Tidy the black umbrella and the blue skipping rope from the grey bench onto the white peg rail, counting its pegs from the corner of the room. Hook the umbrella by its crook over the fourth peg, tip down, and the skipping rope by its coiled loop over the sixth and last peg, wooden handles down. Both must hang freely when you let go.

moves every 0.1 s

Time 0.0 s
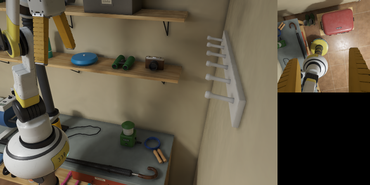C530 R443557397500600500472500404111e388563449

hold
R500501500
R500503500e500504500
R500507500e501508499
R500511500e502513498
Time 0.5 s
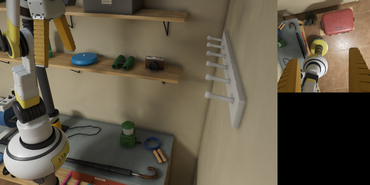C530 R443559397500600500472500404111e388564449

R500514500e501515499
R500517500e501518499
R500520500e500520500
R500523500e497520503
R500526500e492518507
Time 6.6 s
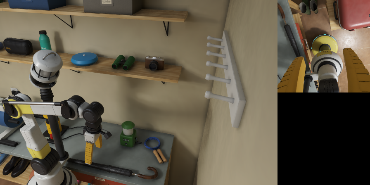C530 R447701439490600502472499404090e350653476

R503540536502500502500
R504541536502500502500
R504541536502500503500
R504542537
R504541537502500502500
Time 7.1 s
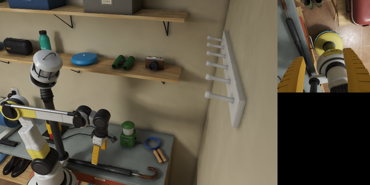C530 R448725461486599503472499404090e347653472

R504540535502500502500
R505541536502500502500
R505541537502500502500
R505541536502500502500
R505542535502500502500
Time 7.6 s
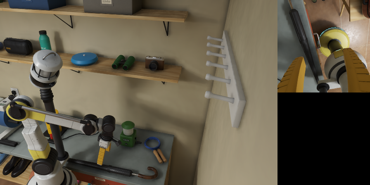C530 R450746478482598504473499404090e356652469

R504542534502500502500
R503543535502500502500
R503543533502500502500
R502544532502500502500
R502544530502500502500
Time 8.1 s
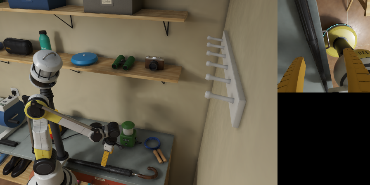C530 R451769496478597505473499404090e376651472

R501544528502500502500
R499541522
R497538517501501501500
R496533512
R496527508
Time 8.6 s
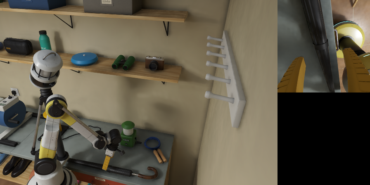C530 R449792507475597507472500404090e396656479

R496522505
R497516503
R498509501
hold
hold
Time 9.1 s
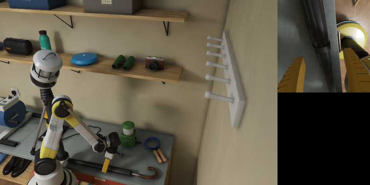C530 R448798508475597507472500404090e402659482

hold
hold
R500502500
R499505501
R498506501
R498505501
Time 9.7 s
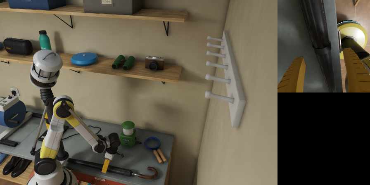C530 R448800508475597507472500404090e404660483

R498505500
R499505500
R499505501
R498505501
R498506501
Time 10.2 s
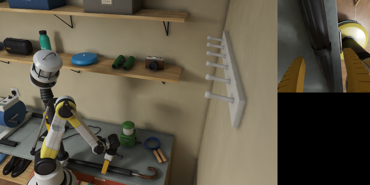C530 R447803509475597507472500404090e406661484

R498505500
R499505500
R498505500
R499506501
R499505501
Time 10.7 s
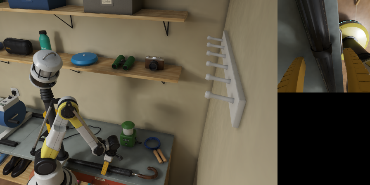C530 R446806509475597507472500404090e408662485

R499505500
R498505500
R498505500
R499505501
R499506500
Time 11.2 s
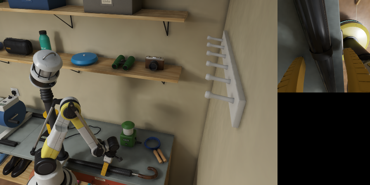C530 R445809509475597507472500404090e411664486

R499505500
R499503500
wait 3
R500500500500500500460
R500500500500500500460
R500500500500500500460
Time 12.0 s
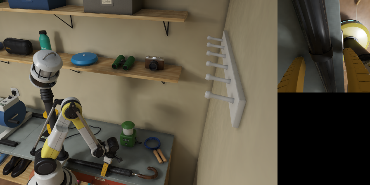C530 R445810509475597507472500404090e412665486

hold
R500500500500500500460
R500500500500500500460
R500500500500500500460
R500500500500500500490
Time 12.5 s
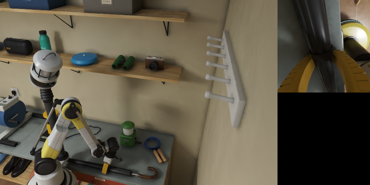C530 R445810509475597507472500404041e412665486

R500500500500500500490
R500500500500500500490
hold
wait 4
R500492500
R500484500
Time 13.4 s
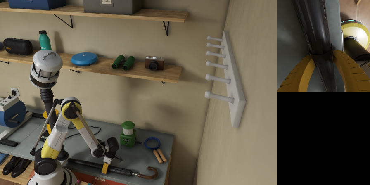C530 R445809509475597507472500404041e411664486

R499474500
R500467500
R500465500
R500466500
R500472500
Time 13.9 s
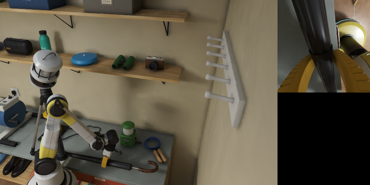C530 R445793509475597507472500404042e395656480

R499479500
R500489500
R500495500
hold
hold
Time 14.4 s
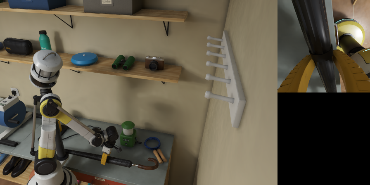C530 R445787509476597507472500404042e390654478

R504490499500500498500
R508481498500499496500
R510471496500499494500
R514463495499500492500
R516456494499500490500
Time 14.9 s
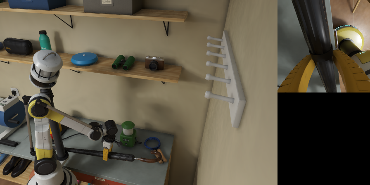C530 R450773508485599506473502404042e378652474

R518452494499500489500
R520448493499500488500
R522448493499500487500
R523449492499499487500
R524451491499499487500
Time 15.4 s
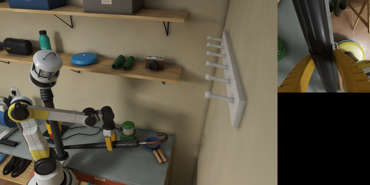C530 R460749504505600504475505403042e358651466

R526451489498500487500
R526452489498500486500
R528453488499500485500
R530453486499499485500
R532454485498499485500
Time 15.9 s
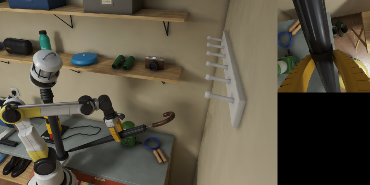C530 R476722497532595501477508403042e349653464

R533456484498500485500
R534458483498500484500
R535459482498499484500
R537460482498499484500
R538461480498500483500
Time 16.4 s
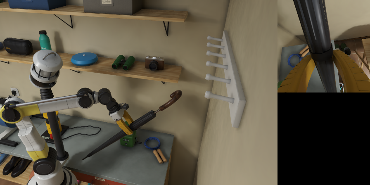C530 R494700487556583498481510402042e349653465

R539464479498500483500
R540465478498499483500
R541467477498499483500
R542468476499500483500
R543470475499500483500
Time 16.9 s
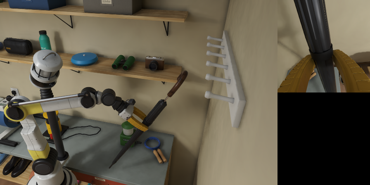C530 R515683475577563497485513402041e354652468

R544472474498500483500
R544474474498500483500
R544475473498500483500
R543478473498500483500
R542480474498500484500
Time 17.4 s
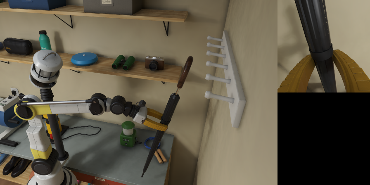C530 R536671462591541495489512401041e366651469

R537483476499500486500
R534485478499499488500
R529487481499499489500
R524489485499500491500
R518492488499501493500
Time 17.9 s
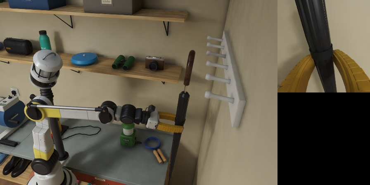C530 R554663451598519495493512401041e379652468

R514494490499500495500
R508496494
R502498498500500499500
hold
hold
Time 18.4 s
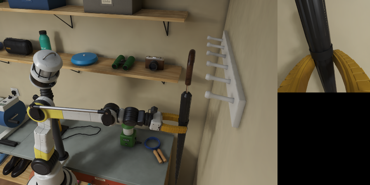C530 R557662449599516495493511401041e382652467

R509499499500499501500
R518498498
R526499496499499501500
R528498495
R528499494
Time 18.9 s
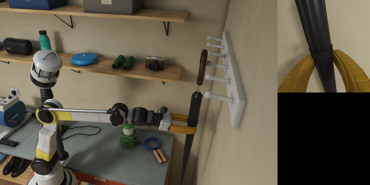C530 R568662447598518496495510401041e393655466

R526500493
R523499493
R520500494
R516504496
R512508497
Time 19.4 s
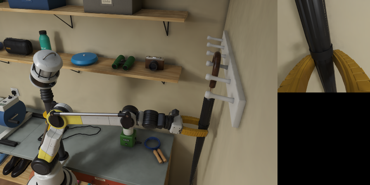C530 R580663443598517496495510401041e405660463

R507510498
R502510499
R499508500
R499507500
R500504500
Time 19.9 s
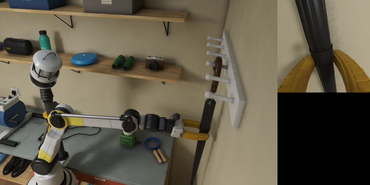C530 R581668443599517496494511401041e407660463

hold
hold
R501503501
R501500500500500500500
hold
hold
